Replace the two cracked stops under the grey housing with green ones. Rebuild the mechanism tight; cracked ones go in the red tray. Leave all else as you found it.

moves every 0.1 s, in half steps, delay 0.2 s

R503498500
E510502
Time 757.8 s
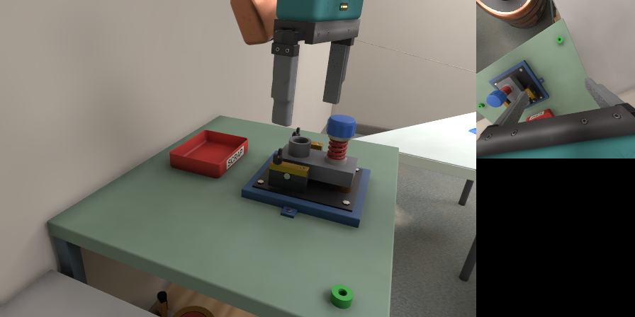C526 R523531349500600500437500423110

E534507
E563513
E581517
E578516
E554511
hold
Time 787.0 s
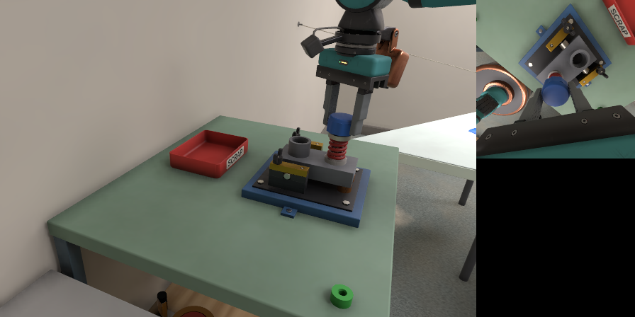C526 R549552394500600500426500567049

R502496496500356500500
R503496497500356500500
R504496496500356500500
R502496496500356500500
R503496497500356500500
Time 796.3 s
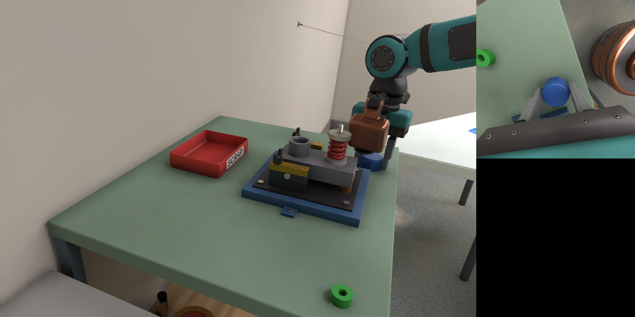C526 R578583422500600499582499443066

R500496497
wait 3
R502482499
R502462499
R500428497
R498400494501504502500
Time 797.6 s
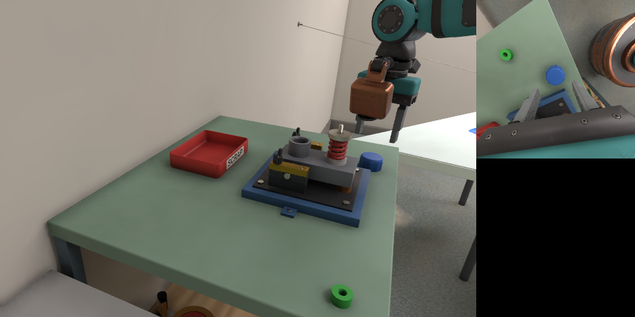C526 R575560419500600500573500432055

R424406421500606500500
R422440421499608502500
R423476421499606502500
R429518427500600502500
R439546437500588500500
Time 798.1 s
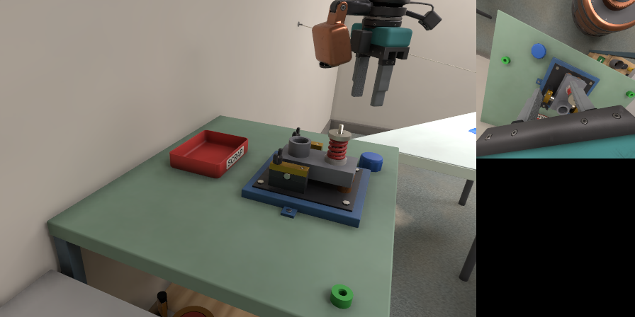C526 R561541406500600500517500401055

R458556455500562500500
R476550473498536501500
R492530490
hold
R502502499
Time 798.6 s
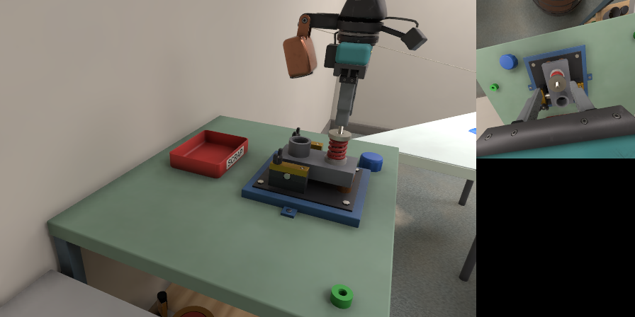C526 R549549394501600500461500408055

hold
hold
R502508499
R502520499
R502542499
R502558499
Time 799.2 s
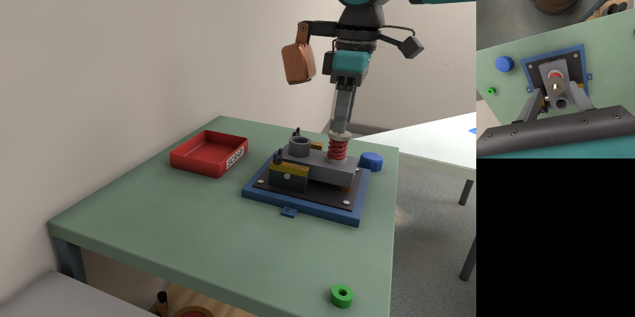C526 R549551394500600499459500409055

R502566499
R502564499
R502550499
R502534499
hold
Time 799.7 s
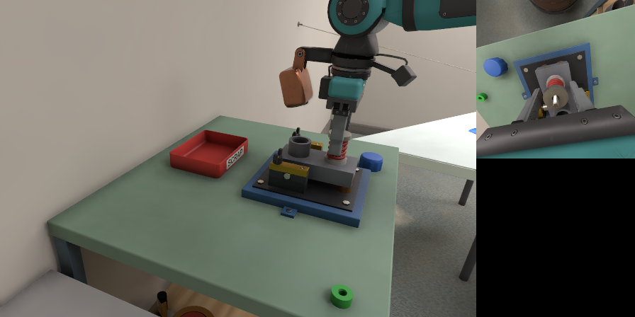C526 R549562394500600499459499409055

hold
hold
R502498499503500501473
hold
hold
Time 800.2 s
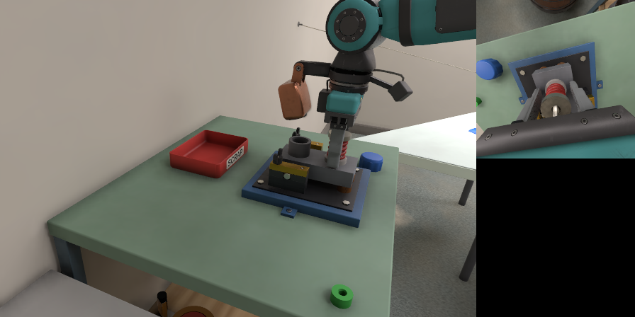C526 R549567394500600499459500409053

R501498497500500500500
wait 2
R502488499
R502476499
R502454499
R502436499
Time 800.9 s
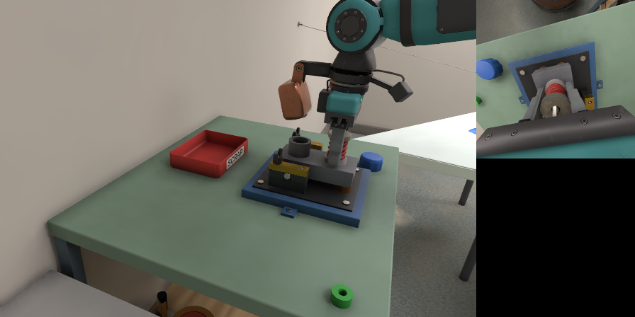C526 R548567394500600500459500409039

R502422499
R502420499
R502418499
R500424500
R502438499
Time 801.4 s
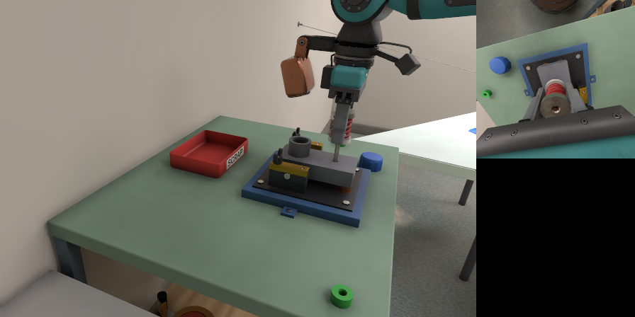C526 R549553394500600500459500409039

R503456501500502500500
R513476514500508500500
R527490532500516500500
R553500562500530500500
R575508588500544500500
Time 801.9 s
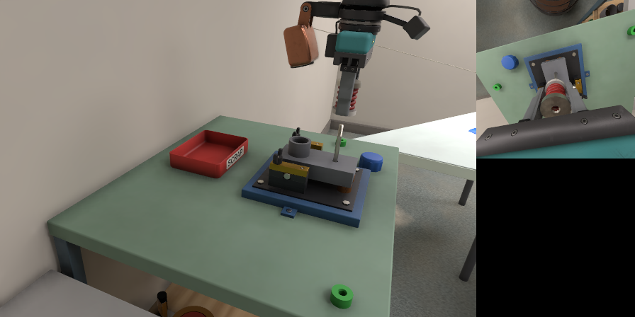C526 R549543394500600500458500409039

R589536609500554500500
R596566617500558500500
R596598620502558499500
R597612620501558499500
R596620617501558499500
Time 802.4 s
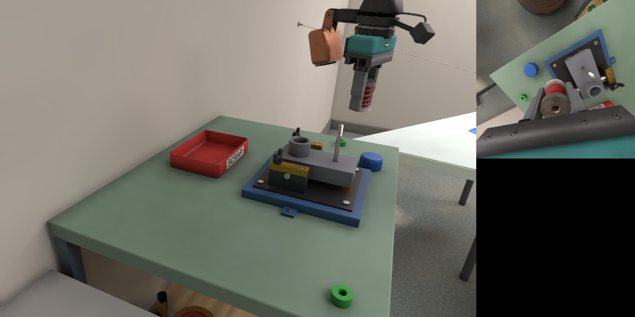C526 R563548412499600499433499426039

R592620610501556498500
R573612589501544498500
R554596564503532499500
R529570533
R514546512503508499500
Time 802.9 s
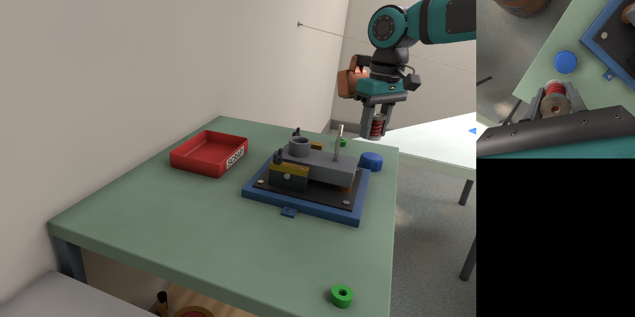C526 R582573436500600499409499459039

R504522501
hold
hold
hold
R499498496500500500516
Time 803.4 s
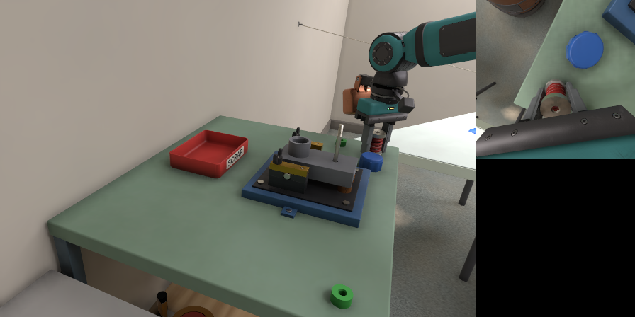C526 R586583440500600500406500466039

hold
hold
R501498498
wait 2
R501482498
R501464498
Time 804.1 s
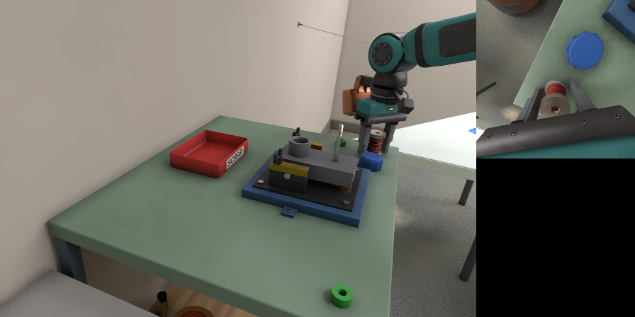C526 R586583440500600500406500466055

R501434498
R501408498
R501390498
R497388497
R484408490500504500500
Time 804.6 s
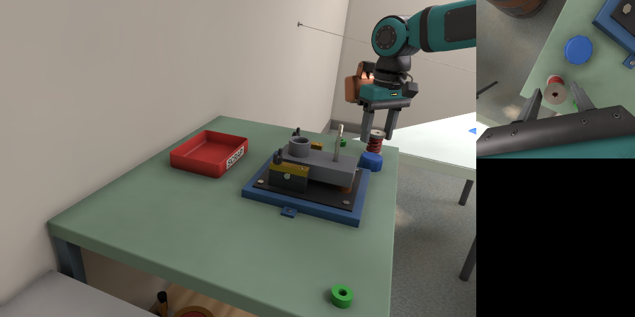C526 R586573440500600500406500466055

R466436483500508500481
R432466469500516500500
R401484455500524500500
R379494444500530500500
R370496438500532500500
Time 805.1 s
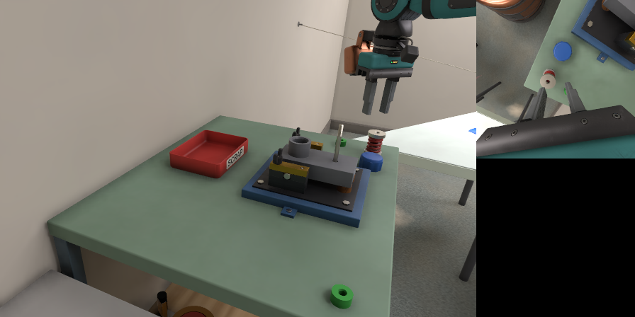C526 R576557436500600500404500473036

R367498436500532502500
R367498437500532502500
R369502440500532502500
R376504443500530500500
R398508454500526500500
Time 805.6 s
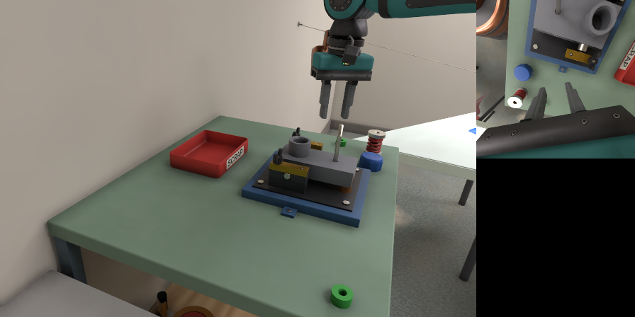C526 R549557424500600501400500496036

R426506466500518502500
R461502480500510502500
hold
hold
hold
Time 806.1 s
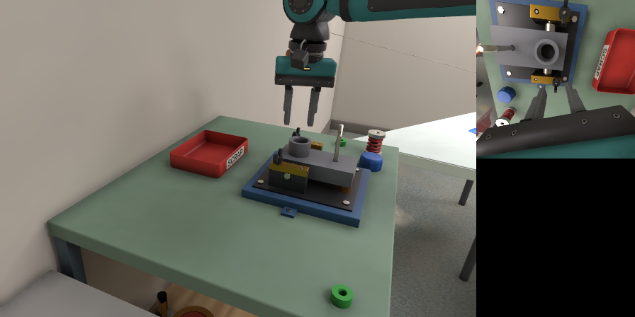C526 R534559417500600501400500509036

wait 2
R500506500498502500500
R500516500
R500530500
R502538500
R502534500
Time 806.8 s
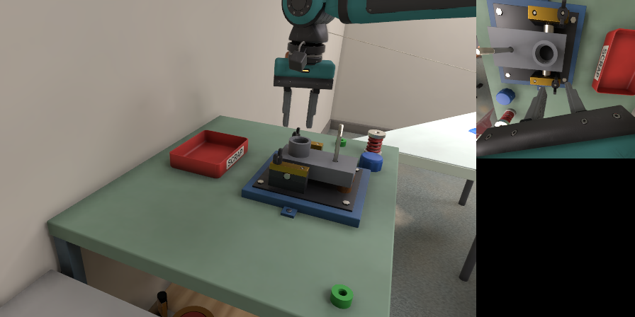C526 R533560417500600500400500510036

R502526500
hold
R502504498
hold
R502498498500500500470
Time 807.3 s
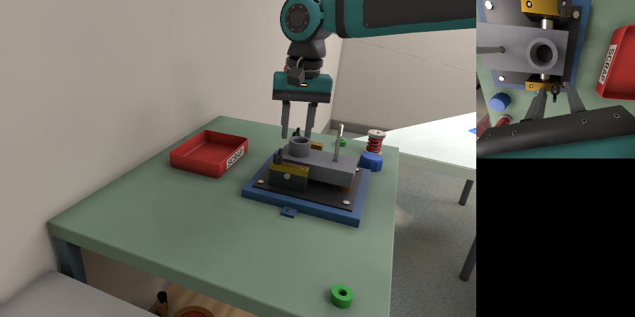C526 R533567417500600500400500510036

hold
hold
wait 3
R502496500500458500500
R502496500500414500500
R502496500500376502500
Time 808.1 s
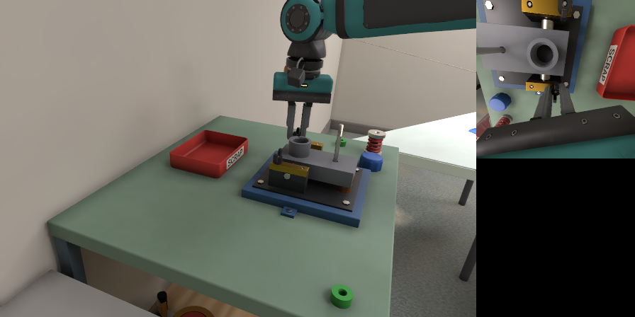C526 R534567417500600500400500509015

R500496498500366502500
R501496498499364502500
R501496498500366500500
R501496498499366502500
R502496499498366501500
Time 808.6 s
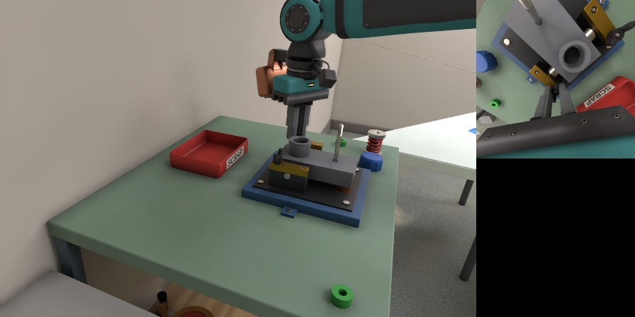C526 R533567417501600500428500430015

R502496499498364501500
R502496499500364500500
R502496500500366500500
R502496500500366500500
R502496499500366500500
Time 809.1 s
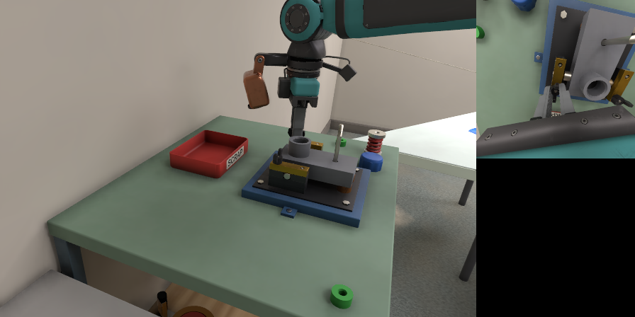C526 R533567417500600500518500402015

R503496499500364500500
R503496500500366500500
R502496499500366500500
R502496499500366500500
R502496499500364500500
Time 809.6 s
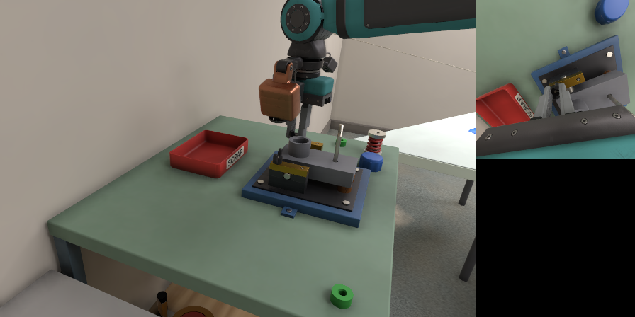C526 R533567417500600500588500452015

R502496500500364500500
R502496500500372500500
R500498500500410500500
R500498500500452500500
hold
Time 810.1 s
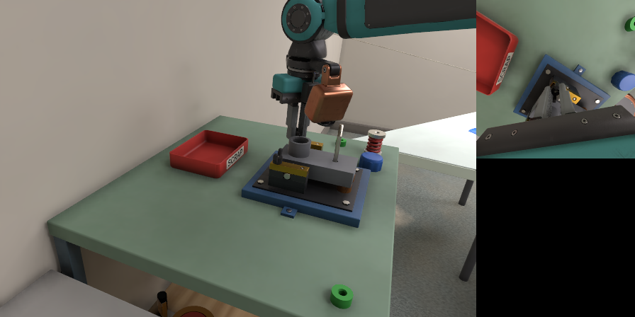C526 R534567417500600500589500545015

hold
hold
R501498498500500500500
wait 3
R501498498500500500529
hold
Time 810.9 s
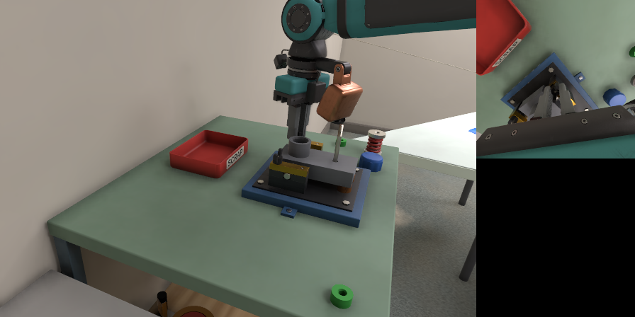C526 R534567417500600500577500563015

hold
hold
R501496498500504500500
R503496500500536500500
R502496501500580500500
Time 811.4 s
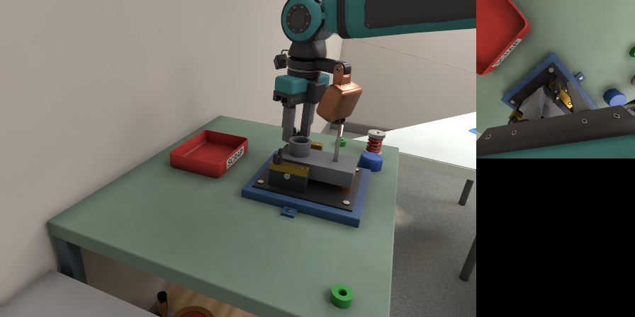C526 R533567417500600500577500563044

R502498501500618500500
R500498500500636500500
R501498498500642500500
R500498498500644500500
R502498498500644500500
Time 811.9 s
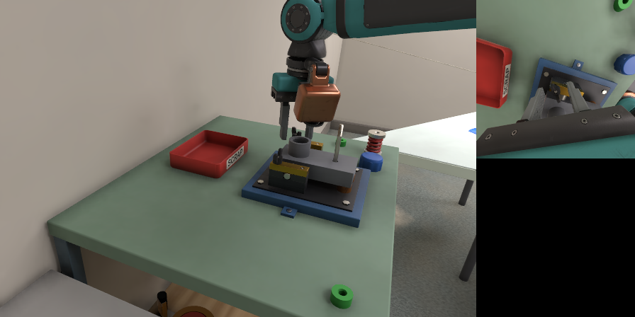C526 R533567417500600500600500492044

R502498499500644500500
R502496499500644500500
R502496499501644502500
R501496498502644501500
R503498499502644501500
